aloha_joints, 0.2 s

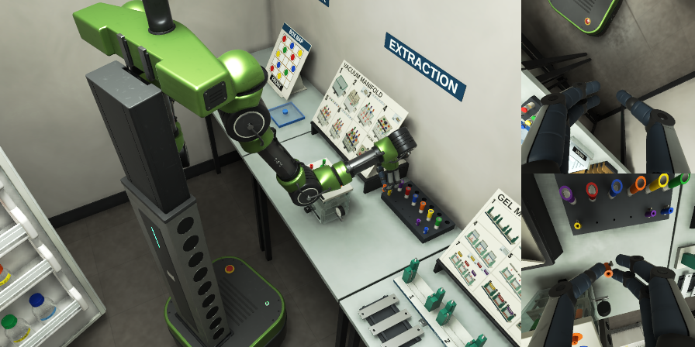R joints 26 20 89 33 -108 96, 543 -410 955, -5 -15 -99, -37 -92 16, 10, tips 0 -12 146, 12 19 146, -12 10 147. L joints 58 -16 128 -28 -95 -125, 203 481 946, 7 -12 -99, -50 86 -14, 22, tips 0 20 146, 12 -19 146, -12 -18 146. Torso joints 713. Base. Camera -482 -950 2148, 45 54 -71, 72 -69 -7
[1.016, -0.273, 2.229, -0.490, -1.656, -2.178, 0.18, 0.000, 0.020, 0.146, 0.012, -0.019, 0.146, -0.012, -0.018, 0.146, 0.459, 0.341, 1.555, 0.570, -1.880, 1.669, 0.08, 0.000, -0.012, 0.146, 0.012, 0.019, 0.146, -0.012, 0.010, 0.147, 0.713, 0.000, 0.000, 0.000]

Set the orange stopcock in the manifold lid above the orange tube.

[1.017, -0.273, 2.229, -0.489, -1.656, -2.178, 0.18, 0.000, 0.020, 0.146, 0.012, -0.019, 0.146, -0.012, -0.019, 0.146, 0.430, 0.253, 1.734, 0.559, -1.845, 1.902, 0.00, 0.000, -0.010, 0.145, 0.012, 0.019, 0.146, -0.012, 0.007, 0.146, 0.713, 0.000, 0.000, 0.000]
